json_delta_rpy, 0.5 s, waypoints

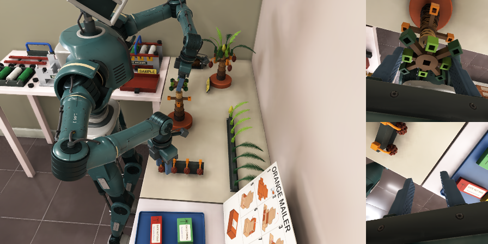R 315 -307 1011, 0 0 -100, 71 -70 0, 43. L 342 101 1098, -26 0 -97, 2 -100 -1, 73. Base. Camera 429 -978 1823, -5 75 -66, 100 7 0

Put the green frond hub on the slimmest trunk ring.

{"right": {"position": {"x": -0.5, "y": -0.1, "z": -0.2}}, "left": {"position": {"x": -0.1, "y": 2.0, "z": -10.0}, "rotation": {"roll": -0.2, "pitch": -0.1, "yaw": 0.0}, "grip": 0.61}, "base": {"forward": -0.8, "left": -0.4, "turn_left": 0.0}}
